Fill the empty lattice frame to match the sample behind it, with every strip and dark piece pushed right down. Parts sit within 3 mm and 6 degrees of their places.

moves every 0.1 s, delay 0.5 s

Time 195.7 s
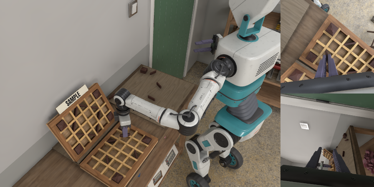C543 R592718598403500475500600501045e726728587 L484752444500600500522500402008e551686409

L500505500
L500505500
L500505500
L500505500e500505501
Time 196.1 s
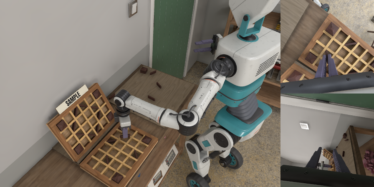C543 R592718598403500475500600501045e726728587 L484754444500600500522500402008e551686409

L500505500e500505501
L500505500e500501500
L500504500
hold
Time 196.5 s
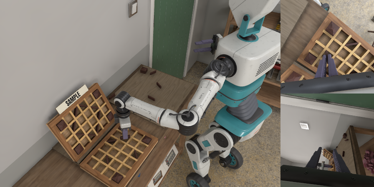C543 R592718598403500475500600501045e726728587 L484757444500600500522500402008e551686409

L500500500
hold
hold
L500500500500500500510
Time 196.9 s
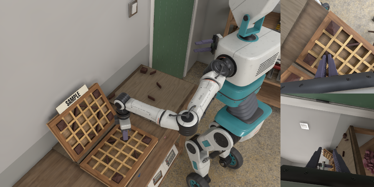C543 R592718598403500475500600501045e726728587 L484759444500600500522500402008e551687410

hold
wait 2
L500499500500500500482
L500495500
L500495500
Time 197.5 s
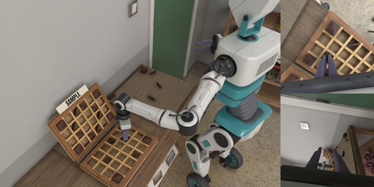C543 R592718598403500475500600501045e726728587 L484759444500600500522500402008e551687410

L500499500
L500504500
L500507500
L500506500
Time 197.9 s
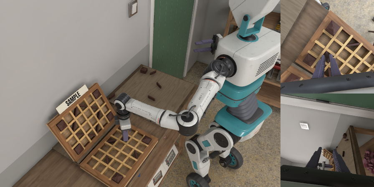C543 R592718598403500475500600501045e726728587 L484759444500600500522500402018e551687410

L500503500
hold
hold
L500493501
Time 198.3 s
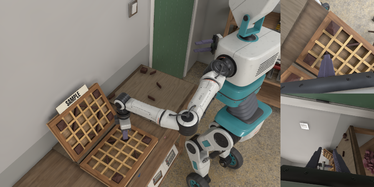C543 R592718598403500475500600501045e726728587 L484759444500600500522500402000e551687409

L501483504
L504479518500502500500e497500502
L507482533500504501540
L508489544501506502540
L509495550501507502540
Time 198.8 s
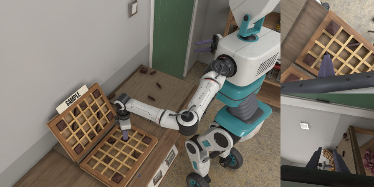C543 R592718598403500475500600501045e726728587 L484759444500600500522500402000e550687410

L510498552501507501540
L510500553501506501540e478493517
L510500553501506502526
L509499552501507502500
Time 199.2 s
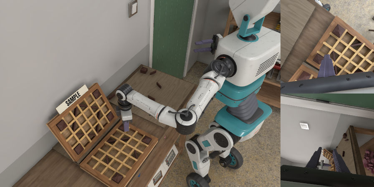C543 R592718598403500475500600501045e726728587 L486751454499600500518500402000e549686410

L510500552501507502500
L510500552502507502500
L510500552502507502500
L510500552502507502500
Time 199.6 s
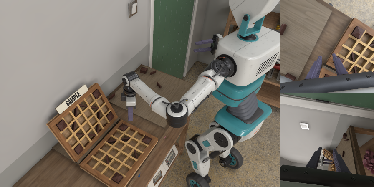C543 R591718598403500475500600501045e726728587 L490751477496600501508501400049e540682416

L510500553501506502500
L509499553501506502500
L509499552501507502500
L510500552501507503500e487486548
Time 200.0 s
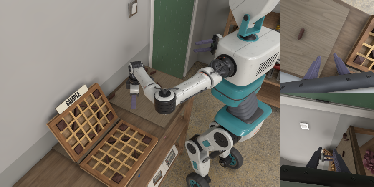C543 R591718598403500475500600501045e726728587 L494751500493600503497502400049e529675428

L510500552501507503500
L509499552501507502500
L510500552501506502500
L510500552501506503500
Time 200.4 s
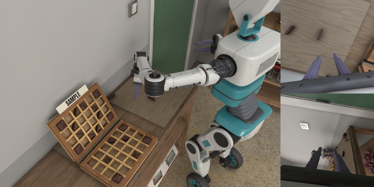C543 R591718598403500475500600501045e726728587 L498751523490599504487503401049e519668446

L510499552501507503500
L510499552501507502500
L509500552501507502500e511498550
L509501551500507503500e514501548
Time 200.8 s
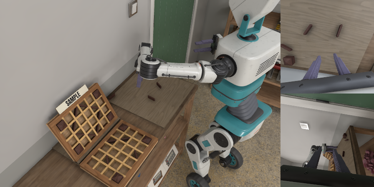C543 R592718598403500475500600501045e726728587 L502751546487599505477502403049e514664467

L508501547500506503500e515506542
L508503539501505502500e514507535
L505506527501503502500
L502508515
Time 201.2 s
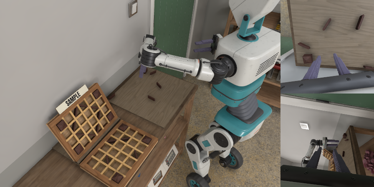C543 R591718598403500475500600501045e726728587 L506751569485599507468502405049e515663489

L500505506501501501500
L500501502
hold
hold
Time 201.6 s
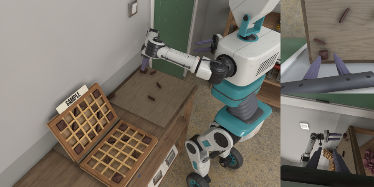C543 R592718598403500475500600501045e726728587 L509752588482598508460500408049e521665509

L498505500
L497510501500499500500
L498512501
L498510501
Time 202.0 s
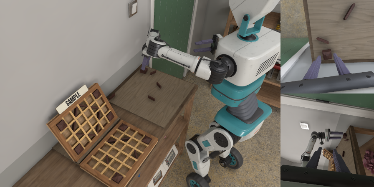C543 R592718597403500475500600501045e726728587 L510754591481598509459500409049e523666513

L498508500
L499505501
L500502501
hold
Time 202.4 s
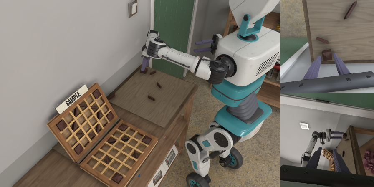C543 R591718598403500475500600501045e726728587 L509756591481598508459500409049e523668513

L500500500500500500460
L500500500500500500460
L500500500500500500460
hold
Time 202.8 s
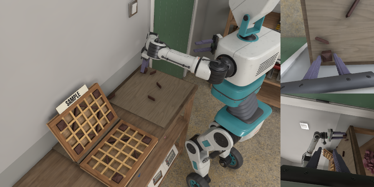C543 R591718598403500475500600501045e726728587 L508759591481598508459500409049e523670514

hold
L500500500500500500490
L500500500500500500490
L500500500500500500490
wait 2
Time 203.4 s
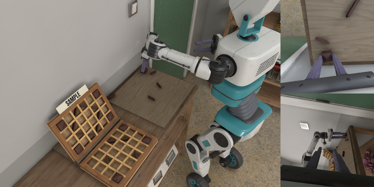C543 R592718598403500475500600501045e726728587 L508759591481598508459500409038e523670514

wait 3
L500489500
L500478498
L500472487500498499500
L498473473500495499500
L497480460500491499500
L496489450499489498500
L495496446499489498500
L494499445499489498500e490494453
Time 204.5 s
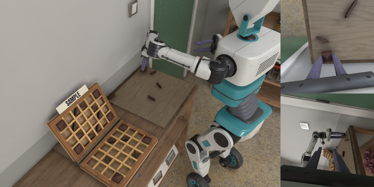C543 R591718598403500475500600501045e726728587 L508755591481598509459500409038e523667513

L493500445499489498500e493497452
L492500445499488498500e496500452
L491501445499488499500
L491500446499488499500
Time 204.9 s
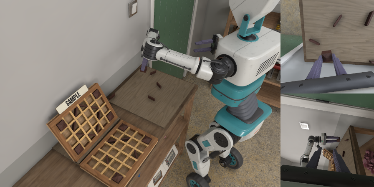C543 R592718598403500475500600501045e726728587 L507746575481598507470501405038e517661497

L489500446499488499500
L488500446499489499500
L487501447499489499500
L486501447499488499500
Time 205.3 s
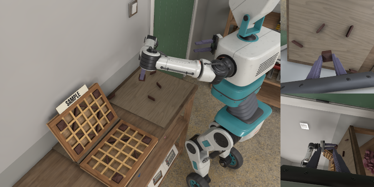C543 R592718598403500475500600500045e726728587 L505745551482598504487502401038e514660476

L485500447498488499500
L485500448498488500500
L483500449499488500500
L482500449499489500500
